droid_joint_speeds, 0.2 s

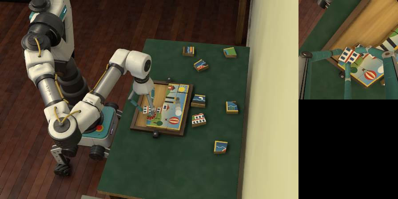R joints 78 60 -76 134 84 -96 63, 457 -216 67, 0 0 -100, 98 17 0, 40, tips 0 -24 198, 25 13 199, -24 12 199. Torso joints 298. Base. Camera 777 -1129 1354, -20 59 -78, 98 19 -10

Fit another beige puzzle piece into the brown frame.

[0.01, -0.41, -0.08, -0.20, -0.10, -0.01, 0.59, 0.86, 0.000, 0.000, 0.000, 0.000, 0.000, 0.000, 0.000, 0.000, 0.000, 0.002, 0.000, 0.000, 0.00]
